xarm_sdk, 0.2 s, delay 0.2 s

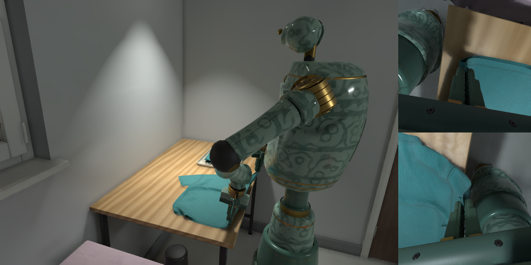R 175 -215 128, 13 -2 -99, -94 -33 -11, 4. L 265 143 55, 14 -2 -99, 99 -10 14, 3. Base. Camera 165 1044 704, 25 -92 -30, -96 -26 2
right.set_servo_cartesian([175.4, -215.0, 127.9, -173.4, -3.4, -70.8])
right.set_gripper_position(31)
left.set_servo_cartesian([265.1, 142.6, 54.8, 171.8, 0.1, 84.5])
left.set_gripper_position(25)
base.move(0.0, 0.0, 0.0)

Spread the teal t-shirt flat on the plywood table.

right.set_servo_cartesian([203.6, -217.6, 138.3, -175.7, -2.2, -72.6])
right.set_gripper_position(48)
left.set_servo_cartesian([272.9, 142.2, 57.6, 174.5, 0.0, 84.4])
left.set_gripper_position(3)
